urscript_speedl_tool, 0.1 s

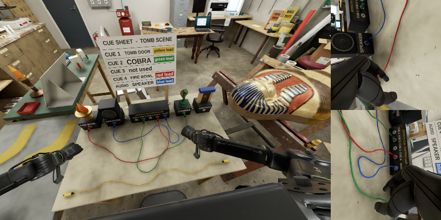R 135 600 316, 27 88 40, -83 0 56, 15, tips 13 20 104, 13 59 105, 5 37 62, -9 34 55, -18 33 50. L -481 602 206, -55 82 18, -56 -20 -81, 14, tips 13 -21 105, 13 -59 105, 5 -36 62, -8 -34 55, -18 -33 50. Base. Camera 682, 0 76 65, 100 0 0

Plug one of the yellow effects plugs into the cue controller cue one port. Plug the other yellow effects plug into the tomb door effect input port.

speedl(in_tool([-0.029, -0.195, 0.023, 0.34, 0.02, 0.65]), a=5) # right
rq_move(208) # right
set_thumb([0.000, 0.000, 0.000]) # right
set_index([0.000, 0.000, 0.000]) # right
set_middle([0.000, 0.000, 0.000]) # right
set_ring([0.000, 0.000, 0.000]) # right
set_little([0.000, 0.000, 0.000]) # right
speedl(in_tool([0.078, 0.113, -0.025, -0.22, 0.15, -0.65]), a=5) # left
rq_move(211) # left
set_thumb([0.000, 0.000, 0.000]) # left
set_index([0.000, 0.000, 0.000]) # left
set_middle([0.000, 0.000, 0.000]) # left
set_ring([0.000, 0.000, 0.000]) # left
set_little([0.000, 0.000, 0.000]) # left
set_base([0.000, 0.000, 0.00])
